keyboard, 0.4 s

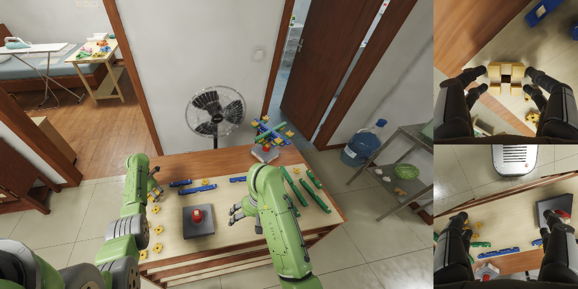R 125 630 252, 0 100 0, -100 0 8, 126, tips 18 -74 147, 18 74 147, -18 74 147, -18 -74 147. L -333 817 460, 0 100 0, 86 0 -50, 68, tips 18 42 147, 18 -42 147, -18 -42 147, -18 42 147. Base. Head 5 45. Camera 1680, 0 70 71, 100 0 0

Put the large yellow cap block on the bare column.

L> x11 thumb 0 -6 0 index 0 6 0 middle 0 6 0 ring 0 -6 0
